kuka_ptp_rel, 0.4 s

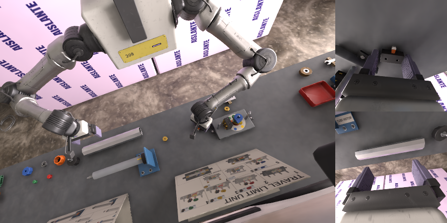R joints 5 76 -12 138 -105 96 -131, 315 -371 223, 0 0 -100, 0 -100 0, 94. L joints 47 40 -86 114 50 -82 20, 370 148 20, 0 0 -100, -83 -56 0, 59. Torso joints 447. Base. Camera 659 24 851, -46 -3 -89, 28 94 -18

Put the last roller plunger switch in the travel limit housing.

R: PTP_REL {A1 -0.05, A2 0.07, A3 0.05, A4 0.01, A5 0.05, A6 -0.04, A7 -0.01}
L: PTP_REL {A1 -0.22, A2 -0.17, A3 -0.10, A4 -0.35, A5 -0.20, A6 0.13, A7 -0.05}
L: GRIP(10.0)
